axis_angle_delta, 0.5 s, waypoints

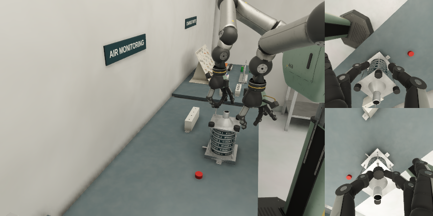R 437 -76 234, -3 0 -100, -89 -46 2, 19, tips 0 -20 144, 23 78 145, 0 17 145, -23 78 145. L 355 126 237, -1 -1 -100, 93 37 -2, 40, tips 0 30 145, 23 -102 129, 0 -28 147, -23 -102 129. Base. Camera 721 896 681, -2 -90 -43, -100 3 -1

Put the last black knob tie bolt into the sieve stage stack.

right position: 0.1 0.2 -1.5; rotation: -0.94 0.33 0.00 1.1; gripper: 0.5; thumb: 0.0 1.6 -0.6; index: 0.0 0.0 0.0; middle: 0.0 -2.5 -1.1; ring: 0.0 0.0 0.0
left position: 0.0 0.0 0.0; rotation: -0.01 -0.82 -0.57 0.9; gripper: 4.0; thumb: 0.0 0.0 -0.1; index: 0.0 0.0 0.0; middle: 0.0 0.0 0.0; ring: 0.0 0.0 0.0
base: 0.0 0.0 0.0
